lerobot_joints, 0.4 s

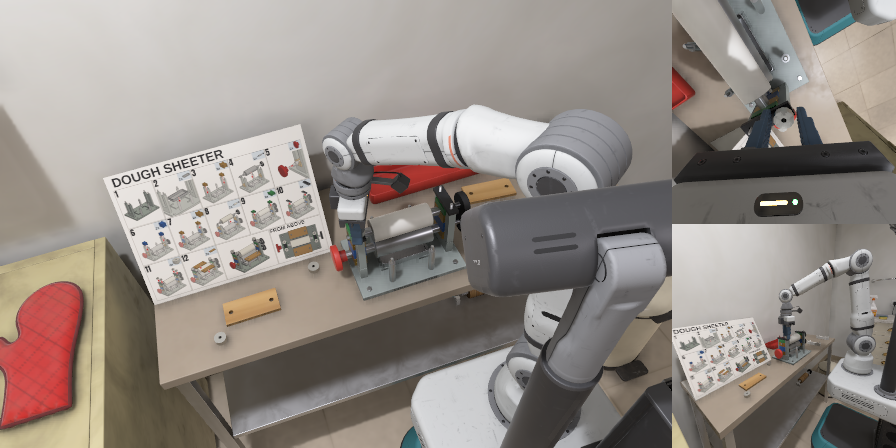R joints -32 4 114 0 62 146, 408 217 923, 0 0 -100, -91 41 0, 33. Torso joints 319. Base. Camera -227 367 1697, 65 -11 -75, -28 -95 -10
{"j1.pos": -31.9, "j2.pos": 3.9, "j3.pos": 113.8, "j4.pos": 0.2, "j5.pos": 62.3, "j6.pos": 146.2, "grip.pos": 30, "t1.pos": 318.8, "forward.pos": 0.0, "left.pos": 0.0, "turn_left.pos": 0.0}

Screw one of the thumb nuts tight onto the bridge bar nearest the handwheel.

{"j1.pos": -32.2, "j2.pos": 4.0, "j3.pos": 113.6, "j4.pos": 0.1, "j5.pos": 62.4, "j6.pos": 95.9, "grip.pos": 30, "t1.pos": 318.8, "forward.pos": 0.0, "left.pos": 0.0, "turn_left.pos": 0.0}
